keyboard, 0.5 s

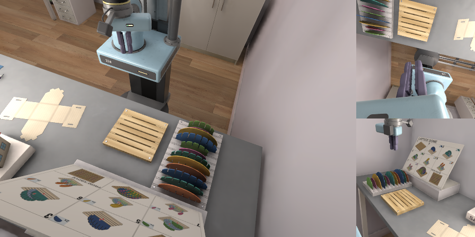R -113 336 456, 8 98 -18, -99 6 -9, 7. Camera 1447, 9 82 56, 99 -11 0

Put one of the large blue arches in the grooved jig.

> d42 f2 s26 k3 q9
